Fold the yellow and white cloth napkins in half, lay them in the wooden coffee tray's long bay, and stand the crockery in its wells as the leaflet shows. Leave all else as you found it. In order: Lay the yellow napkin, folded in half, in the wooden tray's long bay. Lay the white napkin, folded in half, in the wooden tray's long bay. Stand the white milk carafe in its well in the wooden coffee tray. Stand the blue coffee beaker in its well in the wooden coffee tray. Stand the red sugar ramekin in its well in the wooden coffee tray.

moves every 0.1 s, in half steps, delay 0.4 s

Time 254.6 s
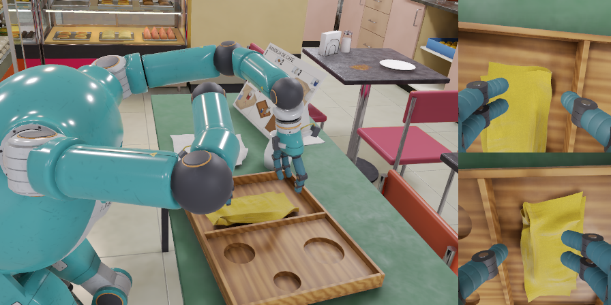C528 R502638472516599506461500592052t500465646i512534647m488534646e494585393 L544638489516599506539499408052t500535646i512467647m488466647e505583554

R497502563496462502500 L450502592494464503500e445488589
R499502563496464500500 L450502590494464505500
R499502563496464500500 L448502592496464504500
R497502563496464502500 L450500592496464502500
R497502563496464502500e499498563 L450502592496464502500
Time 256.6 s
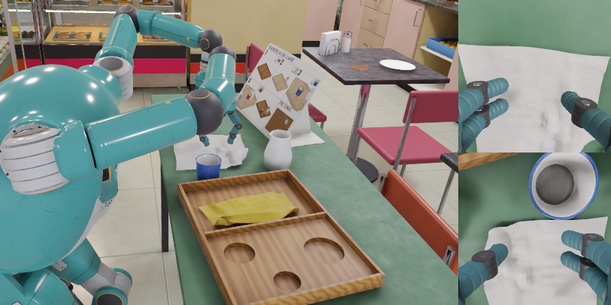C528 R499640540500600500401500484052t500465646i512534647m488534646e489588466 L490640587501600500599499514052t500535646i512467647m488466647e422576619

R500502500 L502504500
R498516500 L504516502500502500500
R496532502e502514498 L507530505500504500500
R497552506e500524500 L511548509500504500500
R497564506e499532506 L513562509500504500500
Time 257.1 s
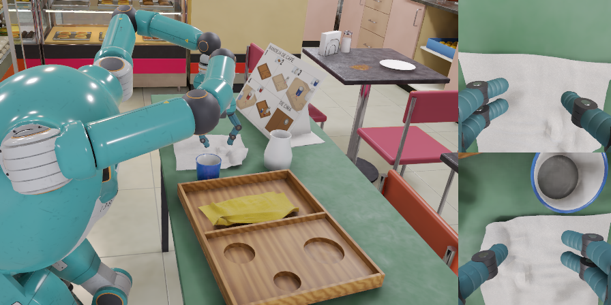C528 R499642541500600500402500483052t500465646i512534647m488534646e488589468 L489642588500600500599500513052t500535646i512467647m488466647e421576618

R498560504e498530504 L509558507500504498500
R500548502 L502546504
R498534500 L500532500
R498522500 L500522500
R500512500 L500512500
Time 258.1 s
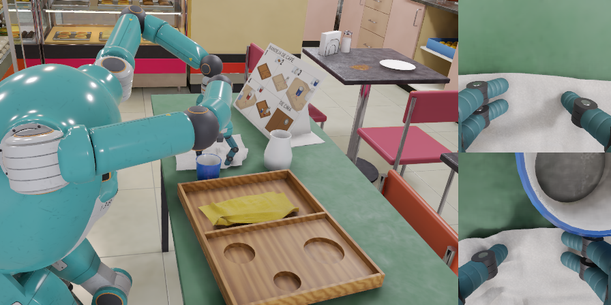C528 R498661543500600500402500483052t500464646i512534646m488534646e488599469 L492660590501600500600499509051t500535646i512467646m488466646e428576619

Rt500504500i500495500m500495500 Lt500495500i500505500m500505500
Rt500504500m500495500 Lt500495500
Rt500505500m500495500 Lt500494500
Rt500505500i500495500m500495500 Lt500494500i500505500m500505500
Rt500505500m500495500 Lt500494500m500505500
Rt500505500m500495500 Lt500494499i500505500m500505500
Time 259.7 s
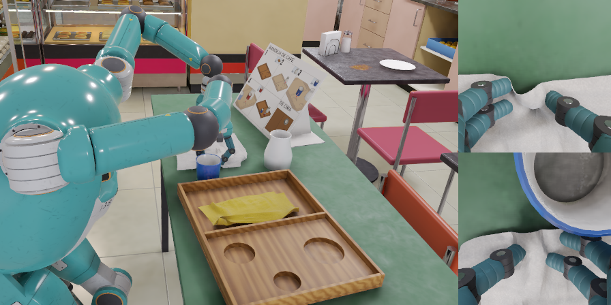C528 R498661543499600500402499483025t500483645i512532647m488517647e488599469 L492660590500600500600500509029t500517645i512470647m488471647e428576619

Rt500505500 Lt500494500m500501500
Rt500505500 L500504500500500500500t500494500i500501500m500501500
Rt500505500 Lt500496498i500503499m500504499
Rt500506500 Lt500493497i500507499m500507499
Rt500506499 Lt500493497i500507499m500508499
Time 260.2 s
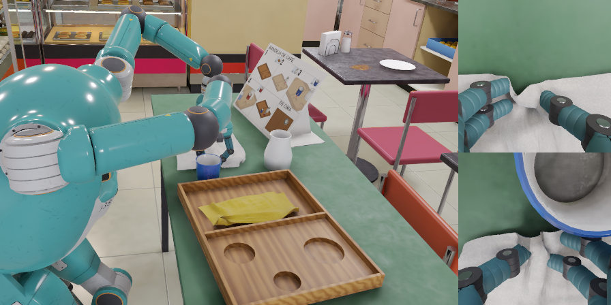C528 R498661543500600500402500483019t500489645i512533646m488517647e488599468 L492660590501600500600500509024t500511646i512469647m488470647e428576619

R498504500500500500500t500503499
Rt500505497i500496499m500496499 Li500504499
Rt500507496i500494499m500494498 Lt500498499i500503499m500506499
Lm500506499
R502502500m500496499 Li500502500
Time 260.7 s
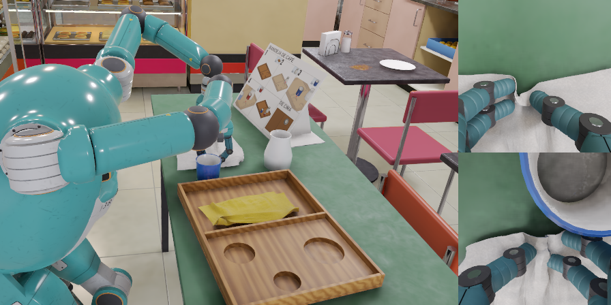C528 R498661543500600500401500483013t500494646i512533647m488517647e488599468 L492660590500600500600500509012t500503644i512474646m488473646e428576619

Rt500502499
Lt500499500m500504500
Li500501500
hold
Lt500499500i500501500m500504499
Li500501500
Lt500499500
Li500502500m500503500
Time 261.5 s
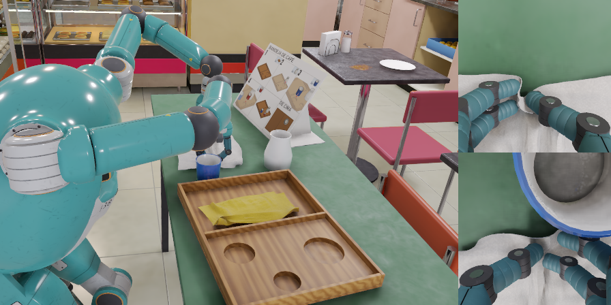C528 R498661543500600500402500483005t500500643i512530646m488513646e488599468 L492660590500600500600500509005t500500643i512479645m488477646e428576619

Lt500499500
hold
Lt500498500m500503500
hold
Li500502500
Lt500498499m500504499
hold
Li500502500
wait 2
Rt500505498i500494500m500495499 Lt500495498i500505499m500507499
Rt500508496i500492499m500493497 Lt500492496i500507498m500509498
Ri500492499m500492497
Rt500508496i500493499 Lt500493496i500506498m500509497
Rm500491497
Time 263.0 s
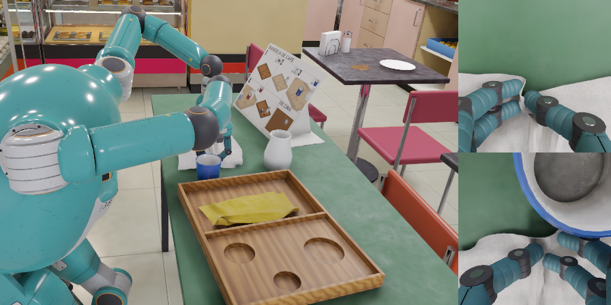C528 R498661543500600500402500483005t500500643i512530646m488513646e488599468 L492660590500600500600500509001t500498643i512481646m488480646e428576619

Ri500496499
Rt500508496m500490497
hold
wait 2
Rt500512493i500494498m500486495 Lt500489493i500510497m500512496
Rt500513492i500493498m500485494 Lt500487493m500513496
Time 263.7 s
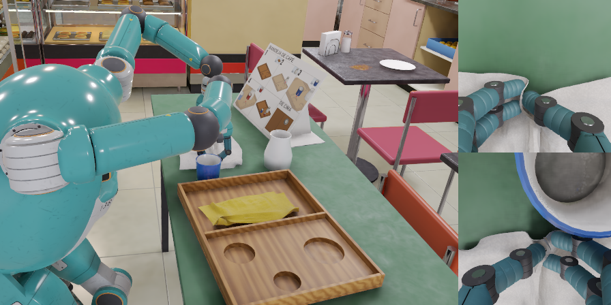C528 R498661543500600500401500483000t500502643i512523645m488514646e488599468 L492660590500600500600500509000t500496643i512483645m488481646e428576619

Rt500513492 Lt500487492i500510496
Ri500495499m500484494 Lt500488493m500514496
Rt500513492 Li500510497
Li500510497
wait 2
R500498500t500509494i500497499m500487495
R500494500t500493500i500502501m500498498
R500488500t500475503i500508502m500511500
R498484500t500473503i500510503m500516501
R492484501t500473503 Lm500514495
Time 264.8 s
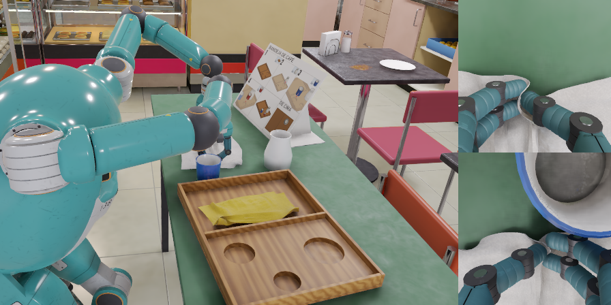C528 R498661543500600500401500483000t500503642i512519644m488514646e488599468 L492660590500600500600500509000t500495642i512484645m488481646e428576619

R488486501t500485501
R488492501t500493500i500502500
R488498501
R492504501
R496508500
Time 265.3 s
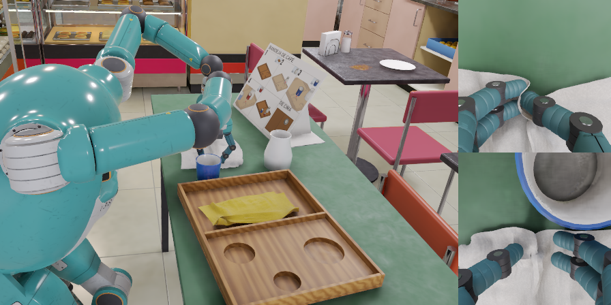C528 R497658543500600500401500483033t500477645i512527647m488526646e489597468 L492660590500600500600500509000t500495642i512484645m488481646e428576619

R498512500
R500514502
R500514502
R500512500
R502510500
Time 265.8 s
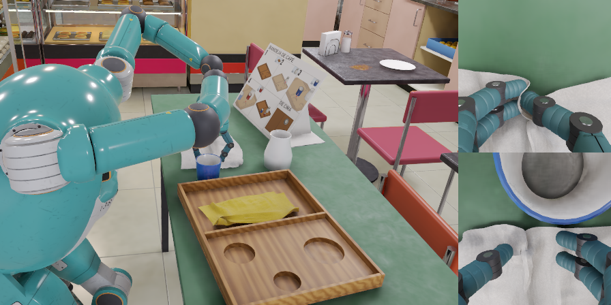C528 R495657543500600500401500483042t500470645i512529647m488529647e489597468 L492660590500600500600500509000t500495642i512484645m488481646e428576619

R502510500
hold
hold
hold
Rt500504500i500496500m500496500
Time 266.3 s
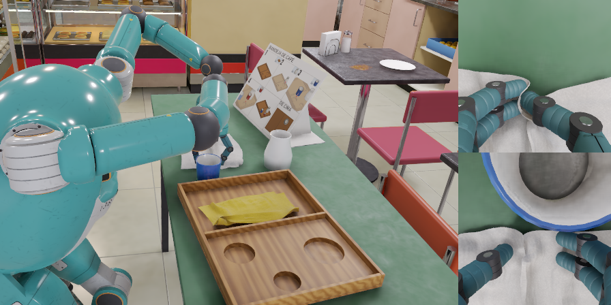C528 R495661543500600500401500483042t500470645i512529647m488529647e489599468 L492660590500600500600500509000t500495642i512484645m488481646e428576619

R500502500t500505500m500495500
hold
Rt500505500i500496500m500495500
Rt500505500i500495500m500495500
Rt500505500m500495500
Rt500505500m500495500
Rt500505500i500495500m500495500
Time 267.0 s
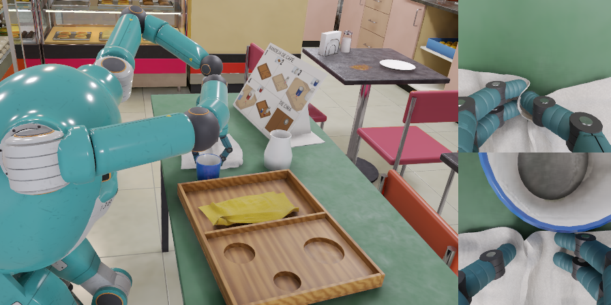C528 R495661543500600500402500483036t500473645i512527646m488525647e489599468 L492660590500600500600500509000t500495642i512484645m488482646e428576619

Rt500505500i500495500m500495500
Rt500505500i500499500m500495500
Rt500505500m500495500
Rt500505500m500495500
Rt500505500m500495500
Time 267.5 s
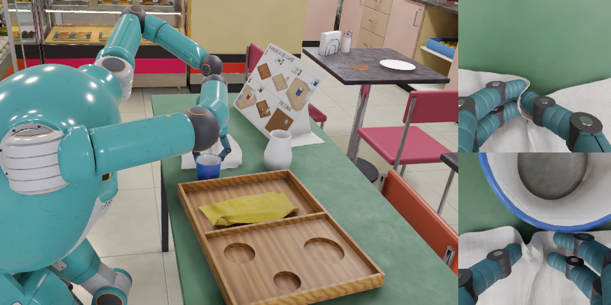C528 R494661543500600500402500483025t500480646i512526647m488518647e489599468 L492660590500600500600500509000t500495642i512484645m488482646e428576619

Rt500505500i500499500m500495500
Rt500505500m500495500
Rt500505500m500495500
Rt500505500m500494500
Rt500506500m500494500
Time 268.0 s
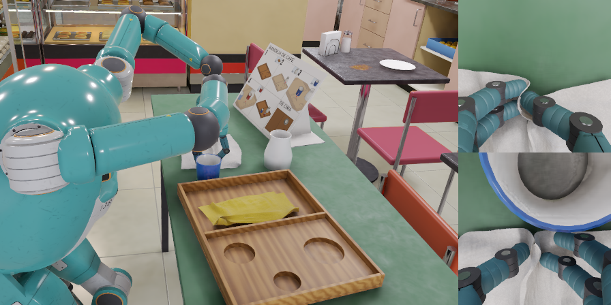C528 R495661543500600500401500483014t500488646i512527647m488511647e489599468 L492660590500600500600500509000t500495642i512484645m488482646e428576619

R504504500t500506499m500498499
Rt500505497i500496499m500494497
Rt500508495i500493498m500491496
Rt500509495i500492498m500489496
Rt500513494i500491498m500486495
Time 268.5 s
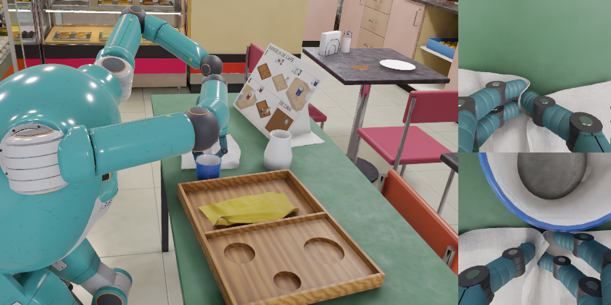C528 R494660543500600500402500483007t500493646i512526647m488508648e489599468 L492660590500600500600500509000t500495642i512484645m488482646e428576619

Rm500485494
Rt500513493
hold
hold
hold
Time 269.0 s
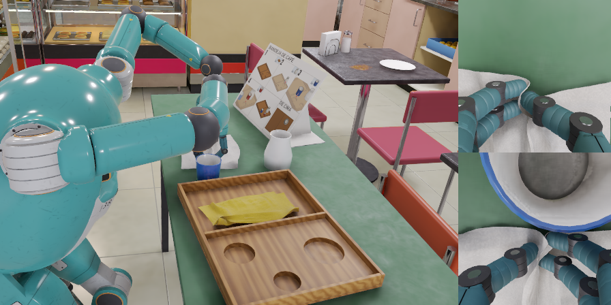C528 R495661543500600500402500483001t500495645i512519645m488509648e489599468 L492660590500600500600500509000t500495642i512484645m488482646e428576619

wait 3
R502502500t500514492i500495498m500484493 Lt500490494i500509497m500513496
R502500500t500515492i500494498m500483493 L500500500
R502496500 L500494500t500491494i500508497m500512496
R500490500500502500500 L502488500
R500476500500506500500i500497499 L500476500500502500500t500491495
R500460500500512500500 L500462500500504500500m500511496
R498436502500514500500e496458502 L500440500500504500500t500492495e484504500
R498416500500514500500e494446505 L500418500500504500500i500507498e482506500
R500402500e491442505 L500402498e486502500
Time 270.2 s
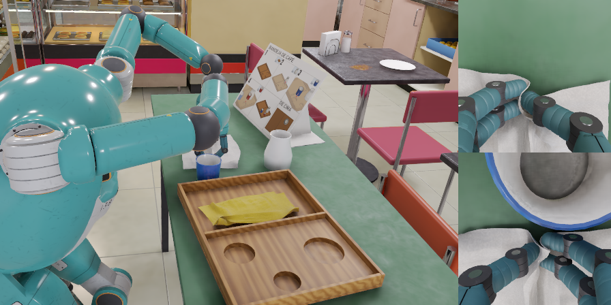C528 R495659543500600500401500483000t500497645i512514644m488509648e489599468 L492659590500600500600500509000t500495642i512484645m488482646e427576619

R500396500500502498500 L500396498m500510497e494498499
R498394500501500494500 L500396498502500496500e492502501
R496394498503502490500 L500396498505500489500
R495398492506504485500 L503398490506504485500
R496408486508510481500 L509408477508510481500
